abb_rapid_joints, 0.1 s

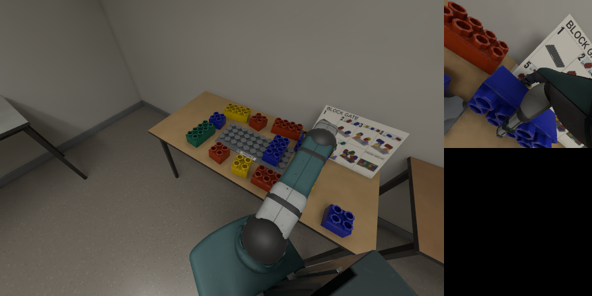R joints 63 71 54 18 0, 418 -669 87, 0 -1 -100, 46 -89 1, 96, tips 15 -13 123, 21 106 124, 4 107 126. Torso joints 627. Base. Camera 11 141 856, 60 -27 -75, -41 -91 0
MoveAbsJ [63.0,70.7,54.3,17.7,-0.1], vmax, fine, tool0;
g_MoveTo 96.0;
Set_thumb [14.9,-12.7,122.8];
Set_index [21.2,106.0,124.0];
Set_middle [3.9,106.8,125.5];
Set_torso [626.6];
Set_base [0.0,0.0,0.0];

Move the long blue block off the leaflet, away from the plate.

Set_thumb [14.9,-9.7,123.8];
Set_index [21.2,104.0,125.0];
Set_middle [3.9,104.8,125.5];
